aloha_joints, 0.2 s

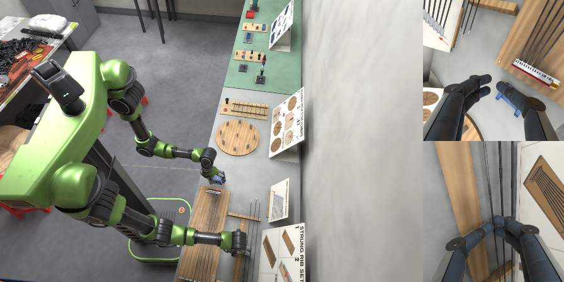R joints 4 14 72 1 -97 6, 598 -264 830, 49 -9 -87, 85 -15 50, 0, tips 0 -8 145, 12 8 147, -12 9 146. L joints -14 -7 108 13 -104 23, 470 107 897, 54 -8 -84, -83 -20 -52, 8, tips 0 13 145, 12 -12 146, -12 -12 146. Torso joints 729. Base. Camera 474 -470 2178, -4 55 -83, 100 2 -3
[-0.246, -0.121, 1.879, 0.222, -1.820, 0.408, 0.06, 0.000, 0.013, 0.145, 0.012, -0.012, 0.146, -0.012, -0.012, 0.146, 0.069, 0.249, 1.265, 0.011, -1.687, 0.106, 0.00, 0.000, -0.008, 0.145, 0.012, 0.008, 0.147, -0.012, 0.009, 0.146, 0.729, 0.000, 0.000, 0.000]

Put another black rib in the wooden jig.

[-0.245, -0.122, 1.879, 0.223, -1.819, 0.408, 0.07, 0.000, 0.014, 0.146, 0.012, -0.012, 0.146, -0.012, -0.012, 0.146, 0.070, 0.249, 1.264, 0.011, -1.686, 0.105, 0.00, 0.000, -0.002, 0.143, 0.012, 0.003, 0.145, -0.012, 0.005, 0.145, 0.729, 0.000, 0.000, 0.000]
